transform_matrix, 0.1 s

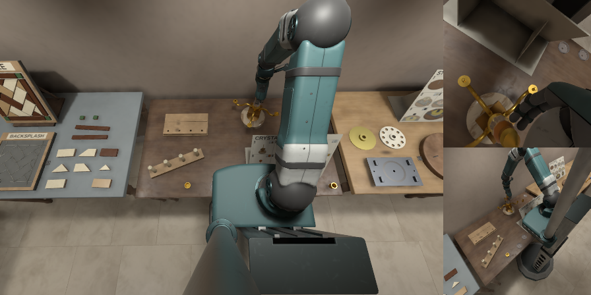R 577 -27 269, 59 -12 -80, -78 16 -60, 44, tips 15 17 125, 23 77 126, 6 76 126. Base. Head 0 69. Camera -4 173 988, 36 0 -93, 0 -100 0
matrix: -0.199 -0.782 0.591 0.577 -0.980 0.159 -0.120 -0.027 0.000 -0.603 -0.798 0.269; gripper: 0.044; thumb: 0.015 0.017 0.125; index: 0.023 0.077 0.126; middle: 0.006 0.076 0.126
base: 0.000 0.000 0.000
head: 0.000 1.200

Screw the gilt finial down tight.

matrix: -0.202 -0.781 0.591 0.577 -0.979 0.162 -0.122 -0.027 -0.001 -0.604 -0.797 0.269; gripper: 0.038; thumb: 0.015 0.023 0.125; index: 0.023 0.072 0.126; middle: 0.006 0.070 0.126
head: 0.000 1.198
